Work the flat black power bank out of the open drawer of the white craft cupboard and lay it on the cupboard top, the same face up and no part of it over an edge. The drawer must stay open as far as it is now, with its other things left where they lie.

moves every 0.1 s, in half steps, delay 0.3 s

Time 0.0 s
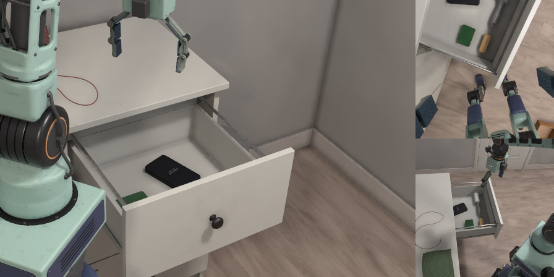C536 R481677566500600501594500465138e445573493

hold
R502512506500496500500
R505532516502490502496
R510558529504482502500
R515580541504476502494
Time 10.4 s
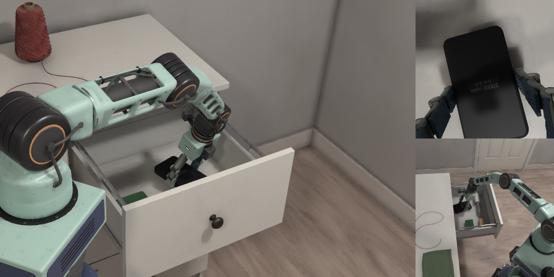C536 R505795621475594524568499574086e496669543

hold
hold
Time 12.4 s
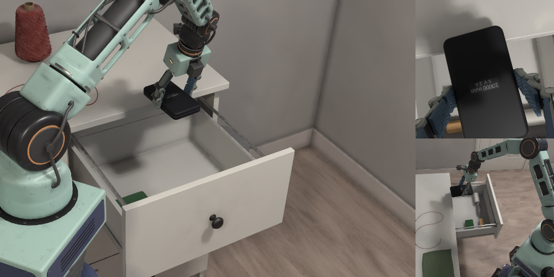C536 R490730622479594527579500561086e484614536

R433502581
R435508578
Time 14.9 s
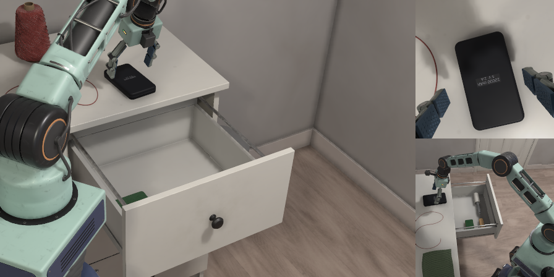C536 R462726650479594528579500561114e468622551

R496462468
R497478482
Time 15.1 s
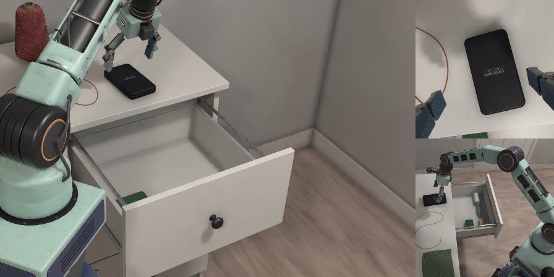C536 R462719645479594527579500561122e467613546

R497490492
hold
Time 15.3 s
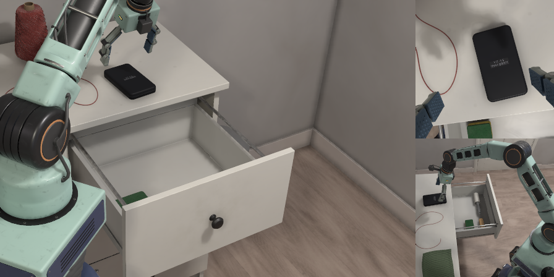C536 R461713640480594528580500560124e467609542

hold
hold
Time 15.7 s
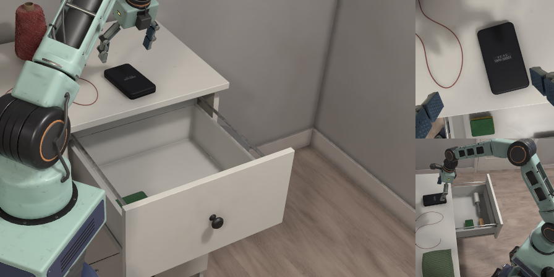C536 R461711639479594527579500561125e467607541

hold
hold
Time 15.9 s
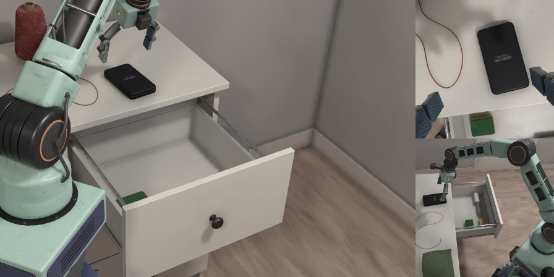C536 R461711639479594527579500561125e467607541

hold
hold
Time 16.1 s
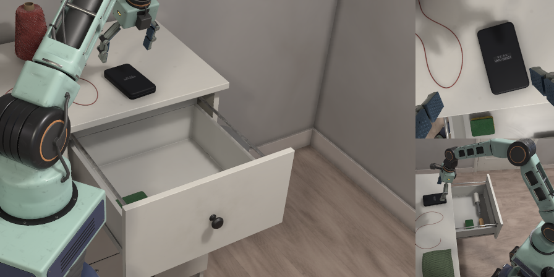C536 R461711639479594527579500561125e467607541

hold
hold
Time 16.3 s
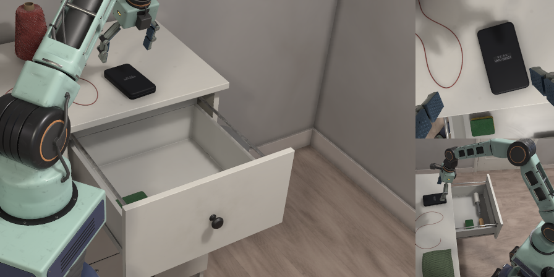C536 R461711639479594527579500561125e467607541

hold
hold
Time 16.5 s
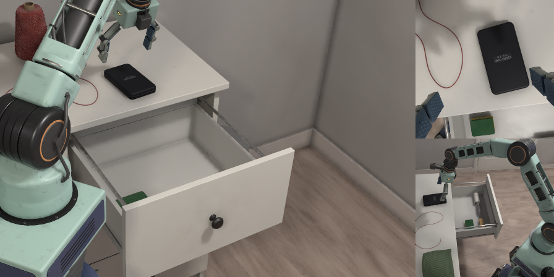C536 R461711639479594527579500561125e467608541

done
